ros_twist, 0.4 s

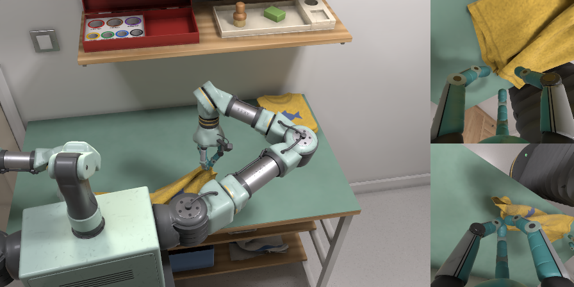R 348 -341 981, -14 4 -99, 10 99 3, 0, tips 0 -4 147, 10 7 147, -6 3 145. L 358 68 854, -1 -7 -100, -10 -99 7, 50, tips 0 33 147, 29 -16 147, -29 -16 147. Base. Camera -563 -117 1993, 69 -19 -70, -25 -97 1

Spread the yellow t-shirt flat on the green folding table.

right_twist: {linear: {x: 0.000, y: 0.000, z: 0.000}, angular: {x: 0.00, y: 0.00, z: 0.00}}
right_gripper: {position: 0.033}
right_thumb: {thumb_x: 0.000, thumb_y: 0.000, thumb_z: 0.000}
right_index: {index_x: 0.000, index_y: 0.000, index_z: 0.000}
right_middle: {middle_x: 0.000, middle_y: 0.000, middle_z: 0.000}
left_twist: {linear: {x: 0.008, y: -0.038, z: -0.044}, angular: {x: 0.09, y: -0.01, z: 0.00}}
left_gripper: {position: 0.050}
left_thumb: {thumb_x: 0.000, thumb_y: 0.000, thumb_z: 0.000}
left_index: {index_x: 0.000, index_y: 0.000, index_z: 0.000}
left_middle: {middle_x: 0.000, middle_y: 0.000, middle_z: 0.000}
cmd_vel: {linear: {x: 0.000, y: 0.000}, angular: {z: 0.000}}
